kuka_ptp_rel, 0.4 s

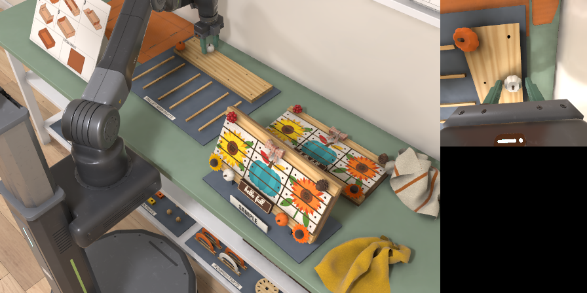R joints -24 73 38 -1 68 117, 742 228 41, 0 -1 -100, 100 -5 0, 51. Torso joints 494. Base. Camera -407 -930 1229, 49 48 -73, 68 -73 -2

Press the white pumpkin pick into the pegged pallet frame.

PTP_REL {A1 -0.03, A2 -0.25, A3 0.57, A4 -0.06, A5 -0.49, A6 0.05}
GRIP(7.3)
